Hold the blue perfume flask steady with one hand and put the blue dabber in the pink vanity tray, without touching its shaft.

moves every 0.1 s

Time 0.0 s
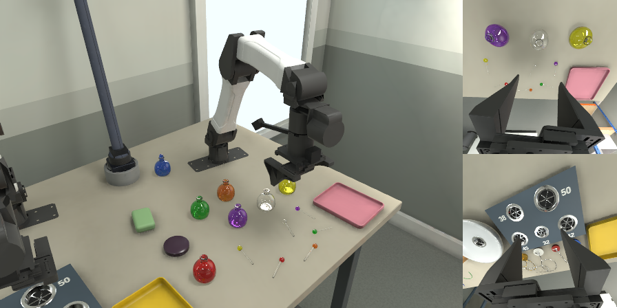C531 R408632359501600500585499552075 L535631438500600500585500552075

R500500500500500500494
R501501502500498499500 L496498503500501499500
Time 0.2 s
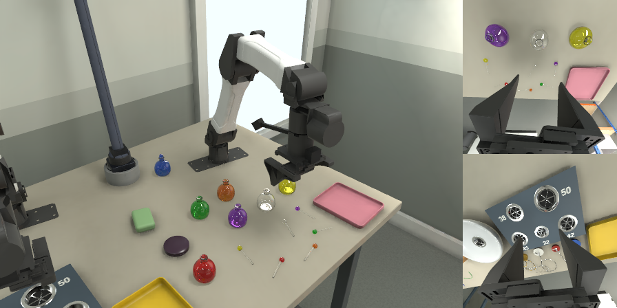C531 R409632359501600500585499552069 L535631437500600500585500552075

R503501506501494497500 L490494507500502498492
R505502511502489495500 L484488513500504497500
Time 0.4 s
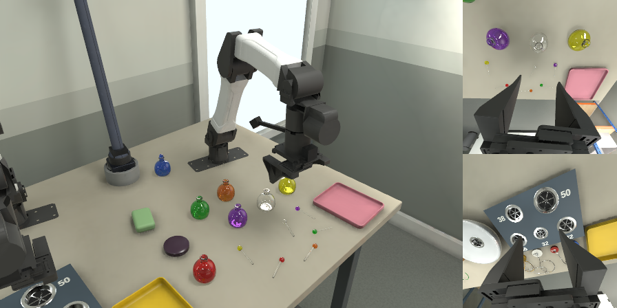C531 R409632361503600501583497556069 L532630439501600500586499552067

R508501515503484492500 L477483518499506496492
R510501519503481490500 L473480523499508494500
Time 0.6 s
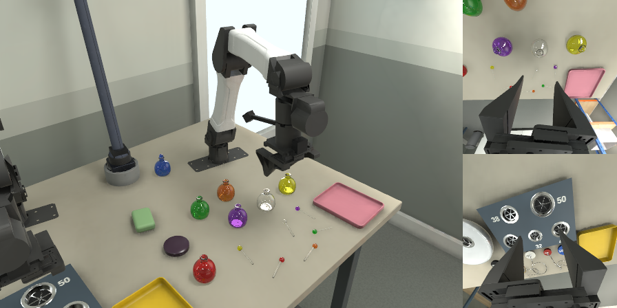C531 R410632364508600504576492564069 L528627442504600499588497547059

R510501520503480490500 L471480524498508494491
R511501522502480490500 L469482525498508494500
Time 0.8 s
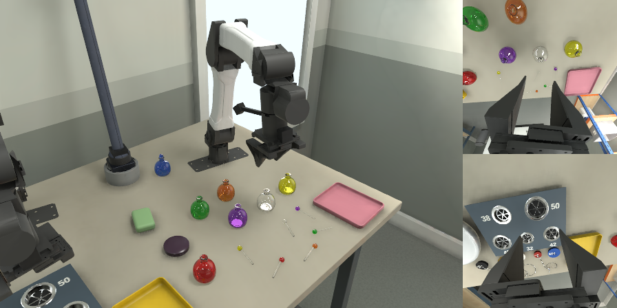C531 R412633368513599507567486573069 L523623446508600497591494542050

R511501522502480490500 L468483524497508494492
R512501523502480489500 L468484526496509494500
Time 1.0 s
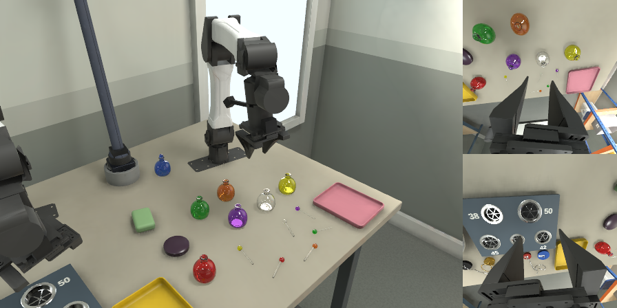C531 R414633372518598511556481580069 L516620450511599494593492537042

R512502524502480489500 L467485527495509494492
R512502525502480489500 L468487528494509495500
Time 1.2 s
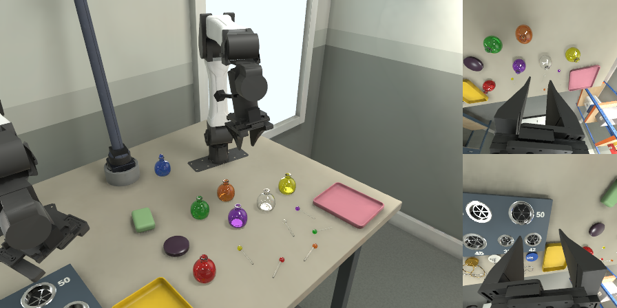C531 R416633377523596515544476586069 L510618455514598490594490531034

R512502526502480490500 L470489527493509495492
R513502528502480489500 L472491526492510495500
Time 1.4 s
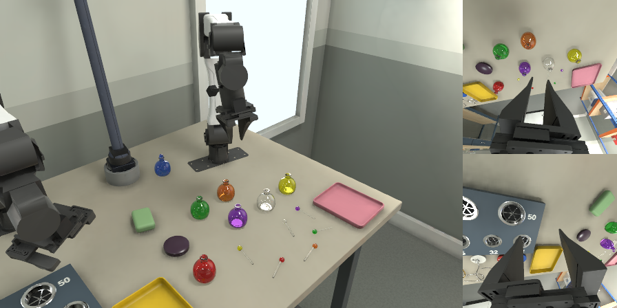C531 R418634382526594520531472591069 L504616459516597483596488526026

R513502530502480489500 L474493525491510496500
R514502532502480489500 L476494525491510497500
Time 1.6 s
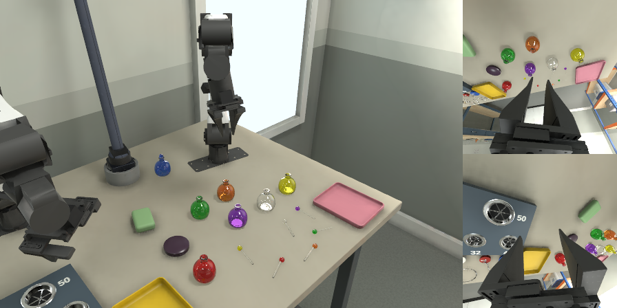C531 R420634388530592525517469593069 L499614463517595476597487519026

R514501532502480489500 L477495525490510498500
R514501533502480489500 L479496524490509499500
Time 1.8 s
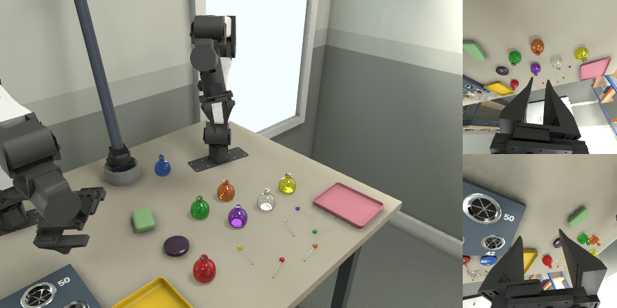C531 R422634394532589531503466594069 L495613468516593468598487513026

R513502534502480489500 L481496523490509500500
R513503534502481490500 L482498521491509502500
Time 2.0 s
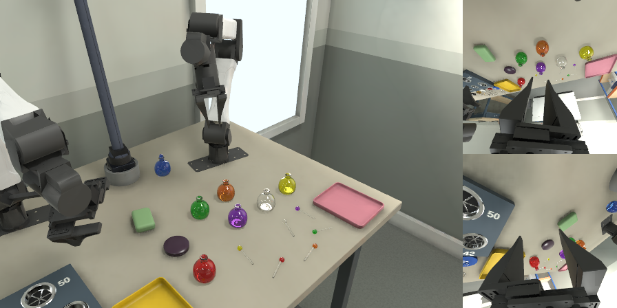C531 R424635400534587536489465593069 L491613471514591461599489508026

R513503534502480490500 L482500521491509503500
R513503534502480489500 L482502520491509503500
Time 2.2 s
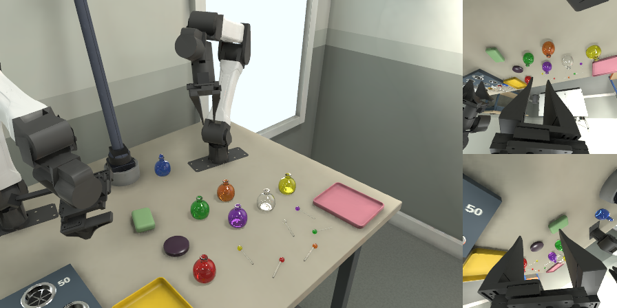C531 R427635407534584542476465590069 L487613475508589455600492501026

R512502535503480489500 L483503519491509504500
R512502535503480489500 L484503518491508505500
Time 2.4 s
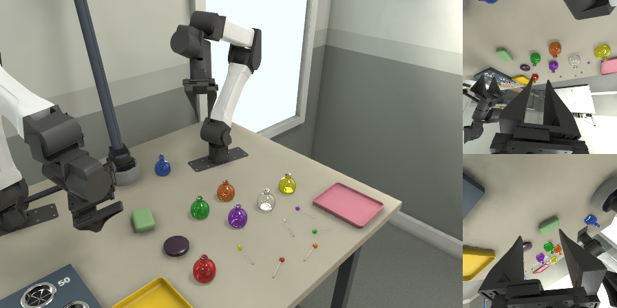C531 R429636413534581548462465586069 L484613478502586449600495495026

R512503536503480489500 L484504518493509506500
R513504536503480490500 L483506517494509507500
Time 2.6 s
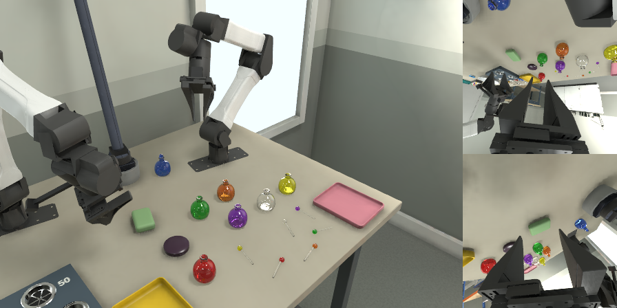C531 R430636418533579552452466581069 L481613480496584445599498490026

R513504536503480490500 L483509516495509507500
R513504537503480490500 L480514515495508506500
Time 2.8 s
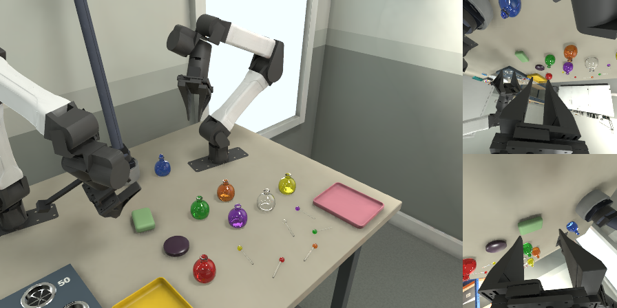C531 R433637425531576558441468574069 L477615483488581443598503483026

R513503539503480490500 L476519515495508505500
R513502539504480490500 L473523515495508503500
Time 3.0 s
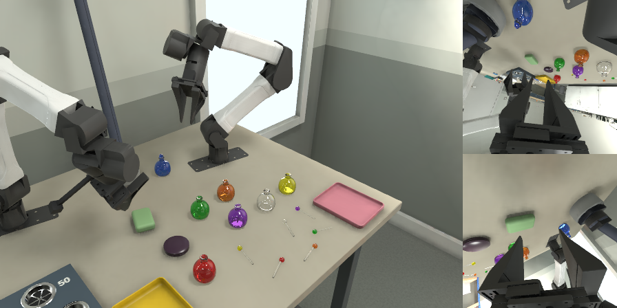C531 R435638432528573563430471565069 L472618485481578440597506477026

R513502540504480490500 L472526515495508501500
R513502541504480490500 L474528513492507500500
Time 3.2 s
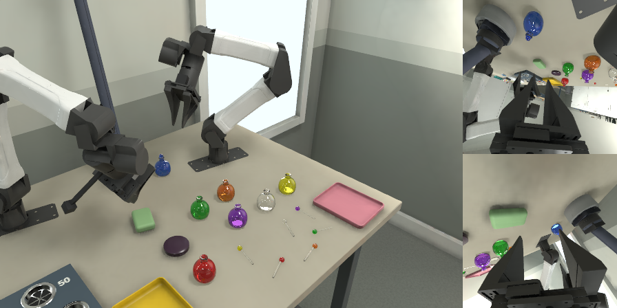C531 R438638441523569569418475552069 L465624488477575438595506471026

R512502541504481490500 L477529512489507500500
R512502542504480490500 L480528510488507500500
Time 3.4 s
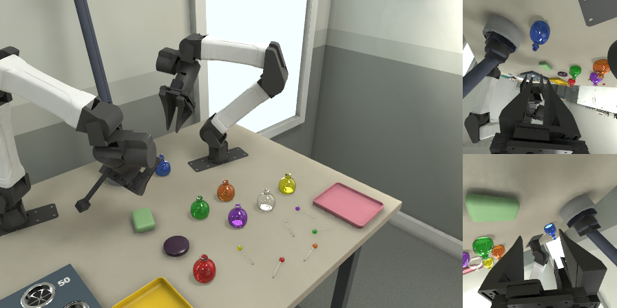C531 R440639449518566573411479541069 L461629490474570433594503466026

R513502543504480490500 L482526509487507501500
R514502546504480489500 L484522507487508502500
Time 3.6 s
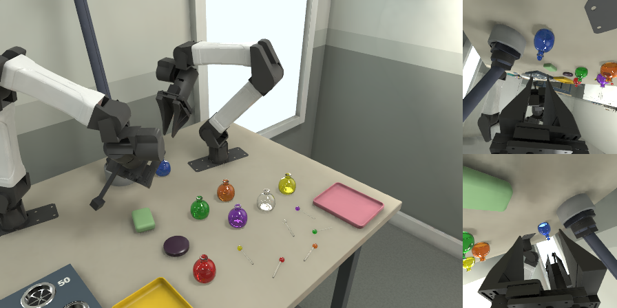C531 R442639457513563577406484529069 L458633491470563428593500462026

R515503547504481489500 L487518505487508502500
R515504545504482490500 L490515504488508501500
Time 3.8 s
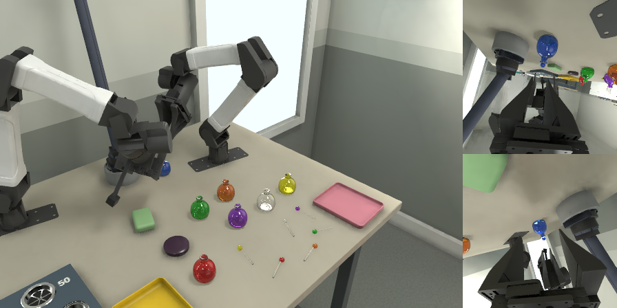C531 R445640466508560579402490517069 L456636492466556425590498457026

R513504541504484491500 L492513503490507501500
R511503535503487493500 L494510502492505502500
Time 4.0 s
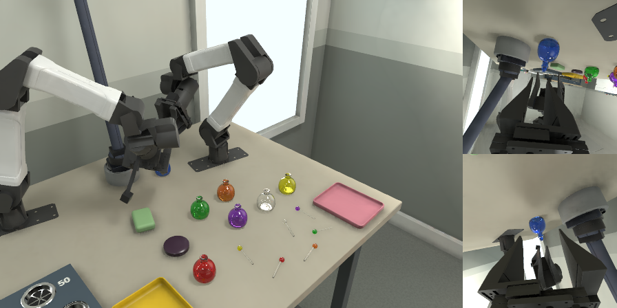C531 R447641473503558581400495507069 L455639492462552423588496453026

R508503527503490494500 L496506501494504502500
R506502519502493496500 L497503500496503502500
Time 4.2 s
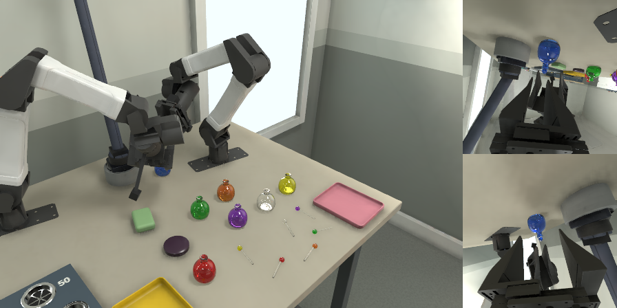C531 R448641477500557582400498501069 L454640493460548422587495451026

R503501511 L498502500
R502500506501498499500
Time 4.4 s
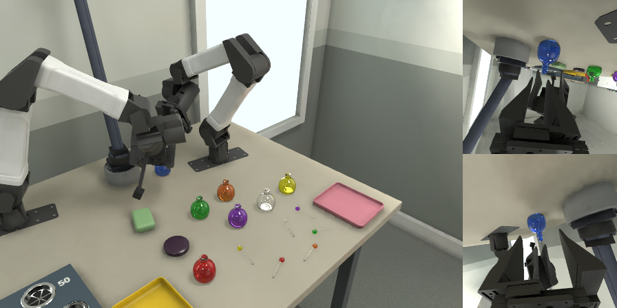C531 R448641479499557582400499500069 L454640493459548422587495451026

hold
hold
R501499502501500499500 L499500499
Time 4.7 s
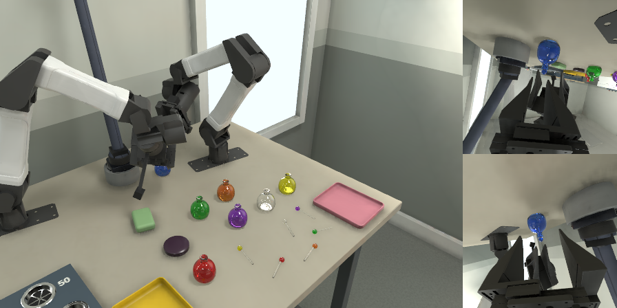C531 R449642479499557582400499499069 L454640493459548422587494451026

R501502507502501499500 L499501496499499501500
R501506514503502499500 L498502492498498501500
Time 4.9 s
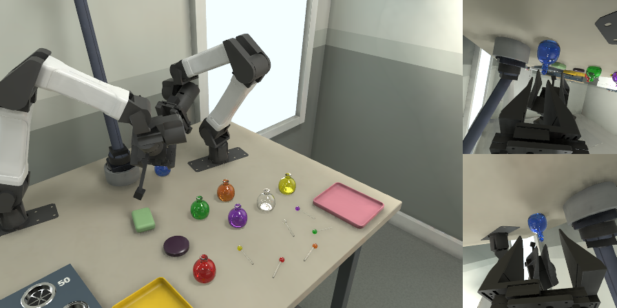C531 R449642480499557582400500499069 L454640492459548422587495451026

R501508521503502498500 L497504488497498501500
R502509525503503498500 L497505486497498500500
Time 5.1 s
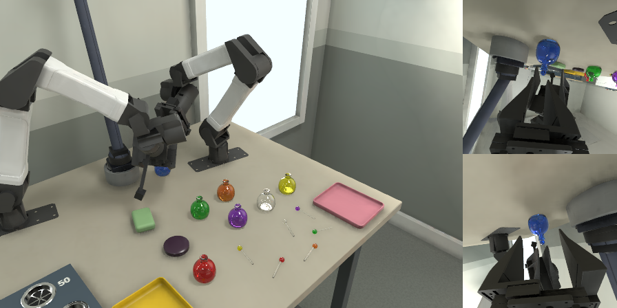C531 R449643482501556583400500501069 L454641491460547421588495452026

R502510526503504498500 L497506486497498500500
R502511524503504498496 L496506486497498500500
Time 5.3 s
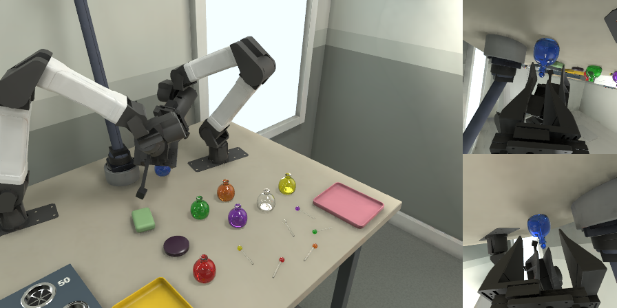C531 R449645487503554584400501503069 L453642489461546420588494453026

R502510519503504498500 L496505488497498500500
R501507514502503499492 L497504491
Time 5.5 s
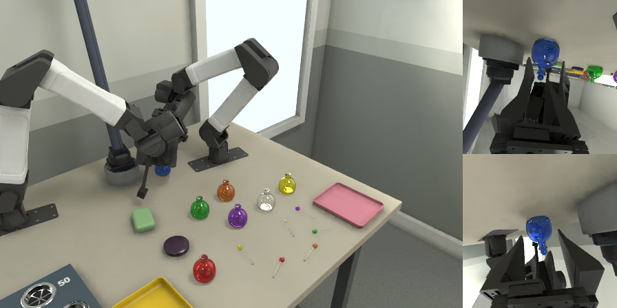C531 R449648492506552585400503506065 L452644486462545419589493454026

R501505509501502499500 L498502494
R501503505 L499501496
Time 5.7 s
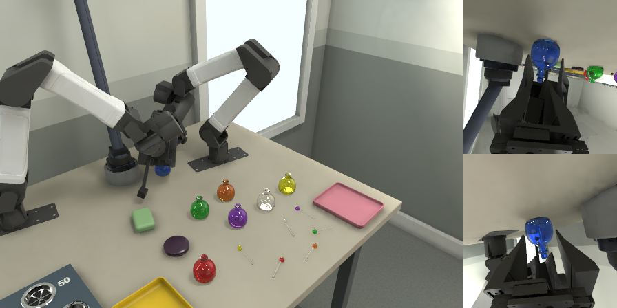C531 R449648494508551586400503507057 L452644485462544419589493455026

R501503502
hold
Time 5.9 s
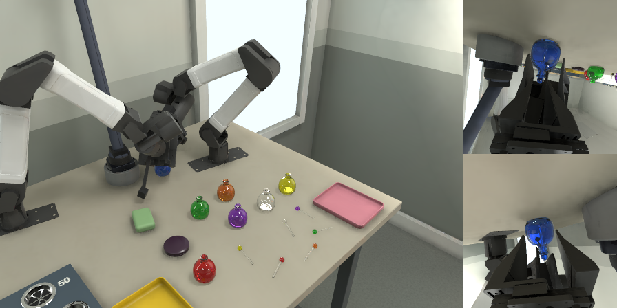C531 R449649495508551586400503507057 L452645485462544419589493455026

hold
R501501500500501500489 L500499499499499500496
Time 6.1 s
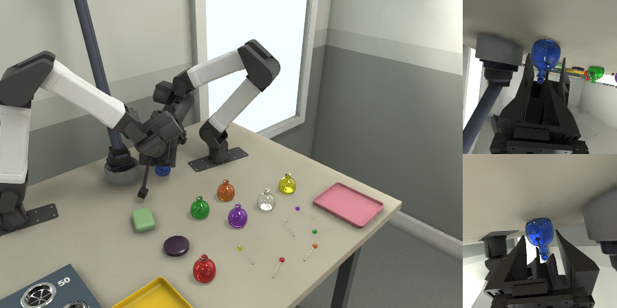C531 R449649495508551586400503507057 L452645485462544419589493455026

hold
hold
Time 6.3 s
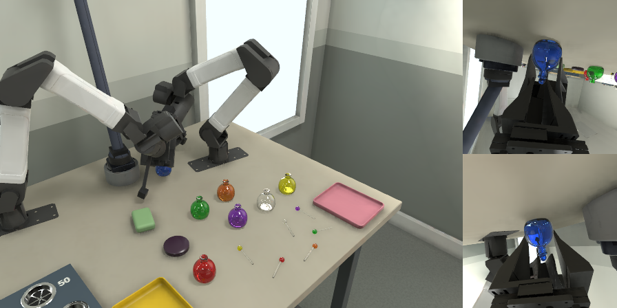C531 R450649495508551586400503508048 L452645485463544418589493456022

L500499499499500501500
hold
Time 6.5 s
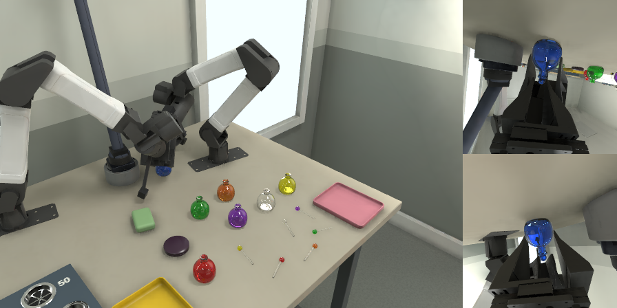C531 R450649495508551586400503508048 L452645485463544418589493455022

hold
L502498498
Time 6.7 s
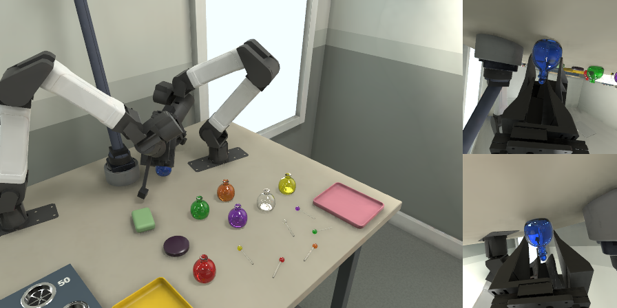C531 R450649495508551586400503508048 L452645485462544418589493455022

L503498498
L503498498
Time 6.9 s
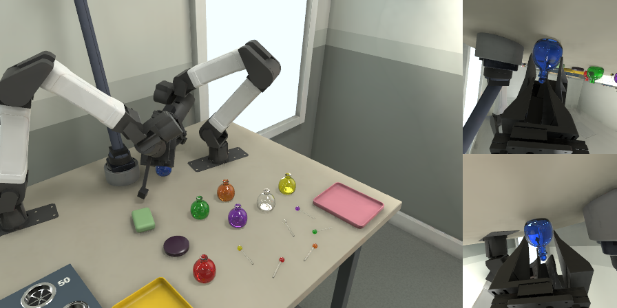C531 R450649495508551586400503508048 L452644485462544419589494455022

hold
hold
L502499498498500499488
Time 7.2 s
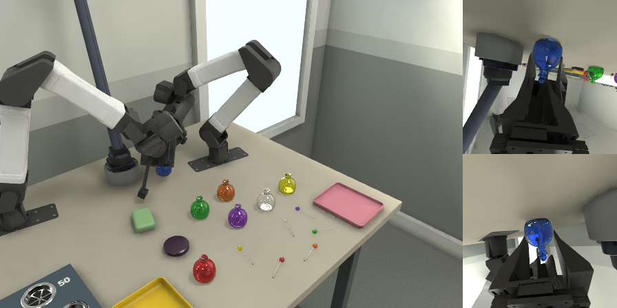C531 R450649495508551586400503508048 L452644485462544419589494455022

hold
L502499498
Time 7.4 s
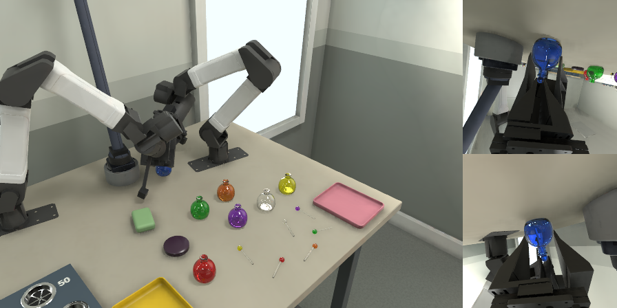C531 R450649495508551586400503508048 L452644484462543418589494455011

L502499498499499499497
hold
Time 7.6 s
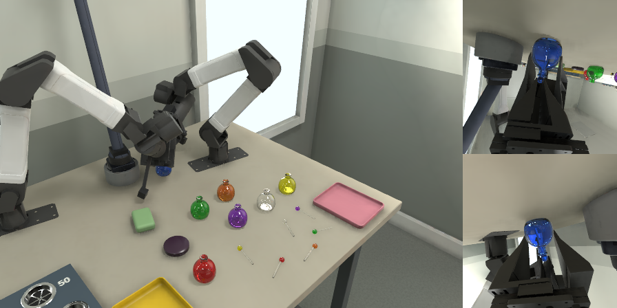C531 R450649495508551586400503508048 L452644484462544418589494455010

hold
R500502500 L502495499499499500500
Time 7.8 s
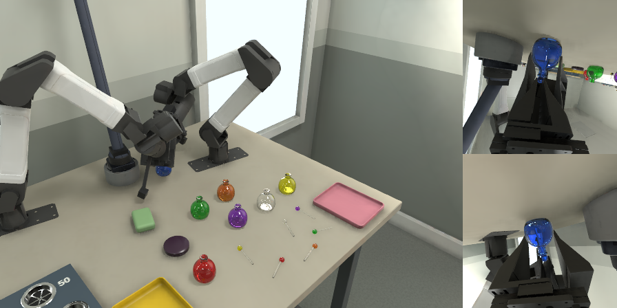C531 R450649495508551586400503508048 L452644484462544418589494456010

L502491500498497500500
L502484501497495500500
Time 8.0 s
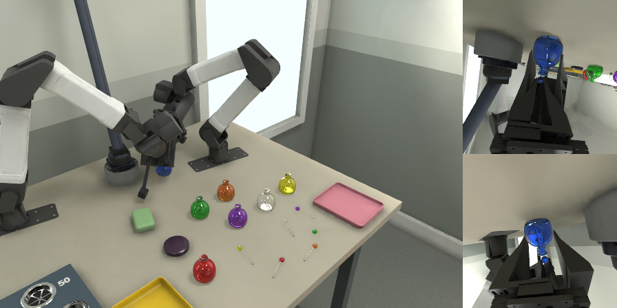C531 R450649495509550586400504508048 L452643485463543418590494457010

L503478501496494500500
L503475501496497500500
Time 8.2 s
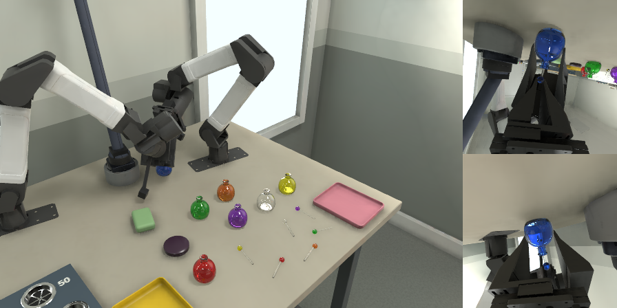C531 R450649495509550586400504508048 L452639485466541415592494460010

L503474500497500500500
L502473502500503499500
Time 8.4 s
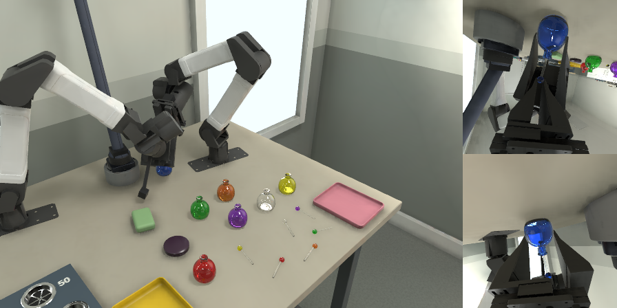C531 R450649495509550586400504508048 L452635485466540415592494461010

L501472503504504499500
L505472506510504497500
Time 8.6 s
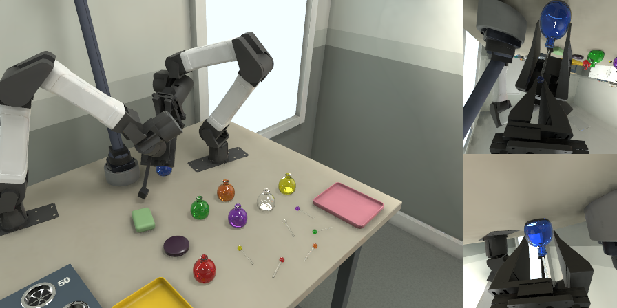C531 R450649495509550586400504508048 L452631486465540415591494460010

L510472508515505495500
L516473508518505494500
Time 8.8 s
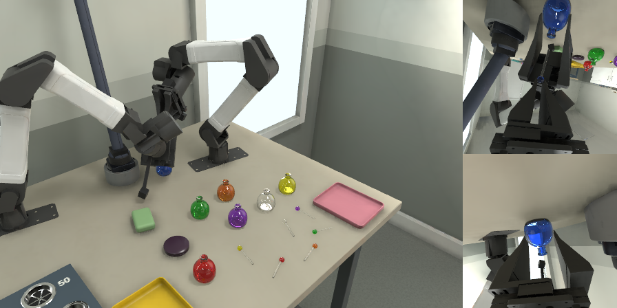C531 R450649495509550586400504508048 L454624487464550421590496456010

L521473506520505493500
L529474500519503491500
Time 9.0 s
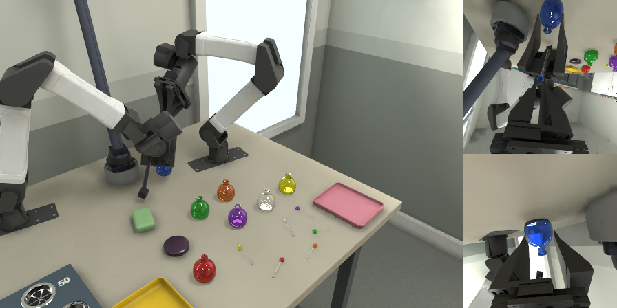C531 R450649495509550586400504508048 L456621489464558427589498454010

L536477494517501489500
L538484489513496487500
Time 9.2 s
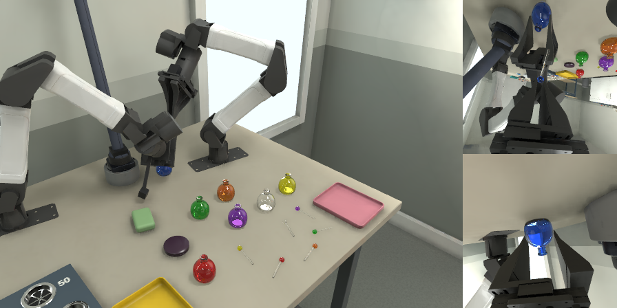C531 R450649495509550586400504508048 L463615488468571438588498452010

L537492485510492486500
L534498483509489486500
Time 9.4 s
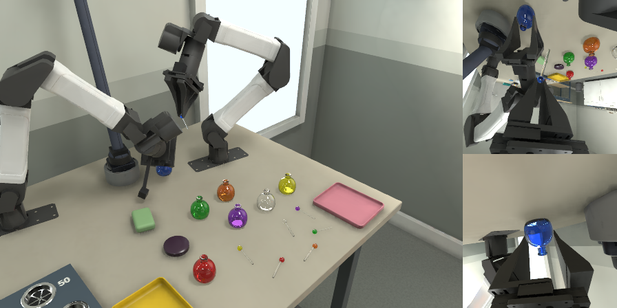C531 R450649495509550586400504508048 L470613486477578442589494456010

L531501481509489485500
L530503479509490485500
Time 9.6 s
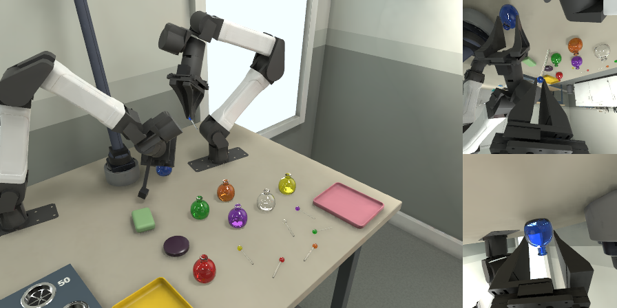C531 R450649495509550586400504508048 L476613483490584446592488463010

L530505478511492486500
L534506476513494487500
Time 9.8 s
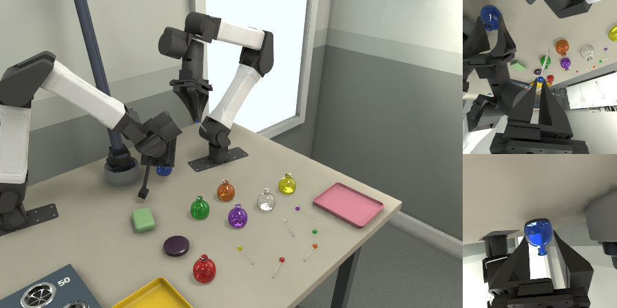C531 R450649495509550586400504508048 L482614479501588452593481468010

L538505474514497488500
L542505472515500490500
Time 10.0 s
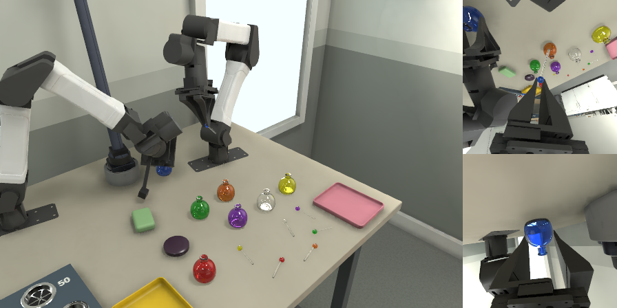C531 R450649495509550586400504508048 L489615474510591461592476469010

L545507470515502492500
L548507470515505494500
